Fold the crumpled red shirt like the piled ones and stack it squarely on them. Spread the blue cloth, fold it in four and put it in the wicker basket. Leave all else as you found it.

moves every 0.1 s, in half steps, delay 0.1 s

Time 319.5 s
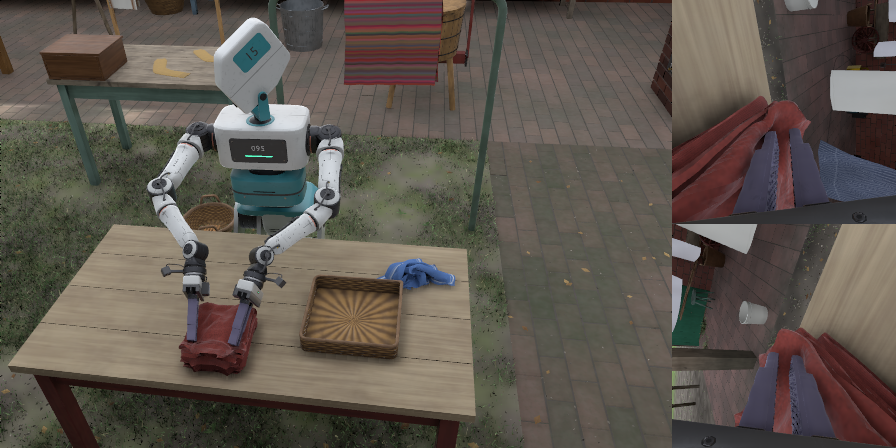C537 R387812527503554416488584553013e346764647 L417812522473553420492416446013e484768633

R500472500 L498472499
R500462500 L500464500
R501460503502500501500 L503462503503500499500
R500458511504500500500 L504456510505500498500
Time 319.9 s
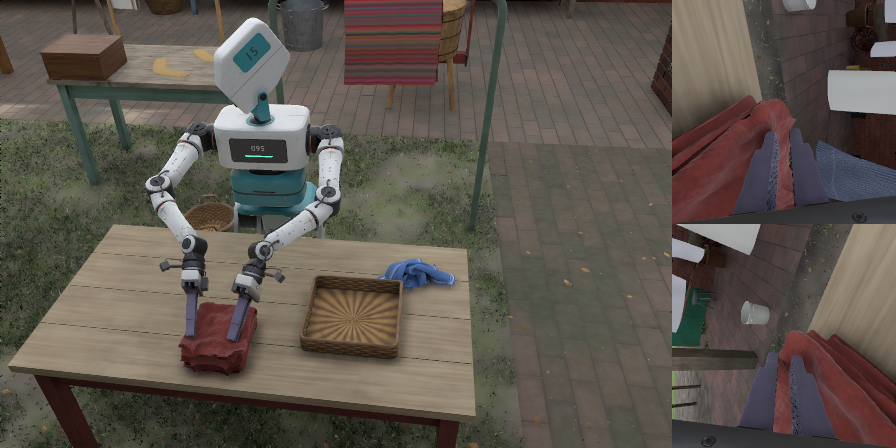C537 R387805527503554416488584553013e344760647 L417805522473554420492416446013e485765632

R498456521507500499500 L505454519507500499500
R498452532509500499500 L510452530507500499500e533468498
R498448538509500499500e472460510 L513450538509500499500e538462498
R499446545507500499500 L515446543509500499500
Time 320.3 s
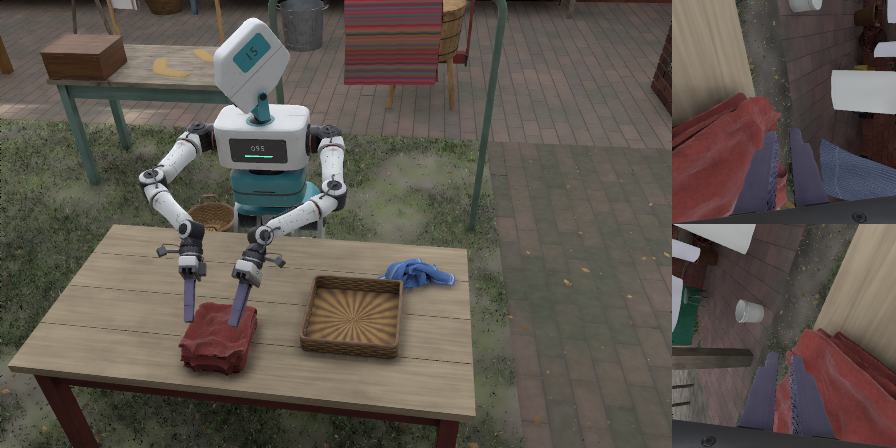C537 R386793535503559420489580559013e339753648 L420793530474559424491420441013e492758632

R497448546507500499500 L514448545507500499500
R497468529 L510468528504500500500
R500490511 L503490508
hold
